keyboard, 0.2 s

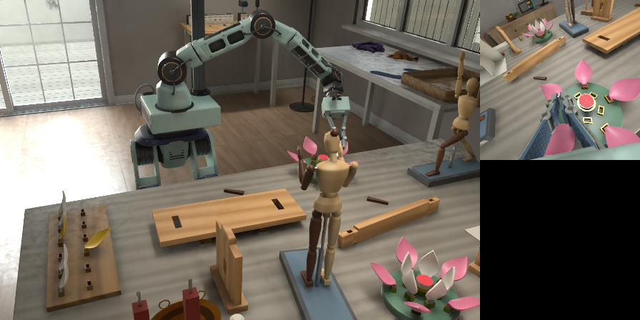R 377 668 1418, 4 64 -77, -100 5 -1, 5. Base. Camera 790, 1 46 89, 100 -2 0

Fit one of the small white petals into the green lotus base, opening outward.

> f9 l1 x5
